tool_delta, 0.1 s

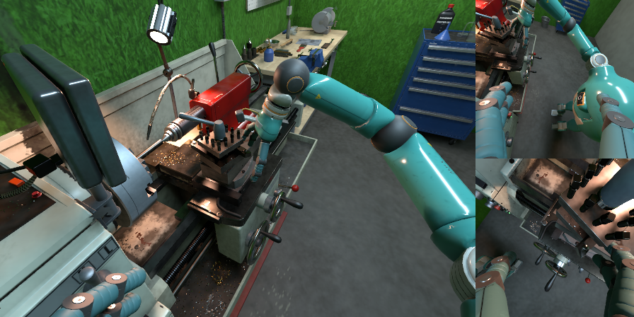R 23 404 480, -35 94 4, -10 -7 99, 126, tips 0 -70 146, 12 80 142, -12 68 147. L -40 197 39, 52 64 57, 83 -21 -51, 126, tips 0 75 145, 12 -74 147, -12 -74 147. Camera 1522, -2 65 76, 100 3 0

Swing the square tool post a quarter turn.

R520481501497500514482t500500500i500470508m500499500 L498500498500500500500
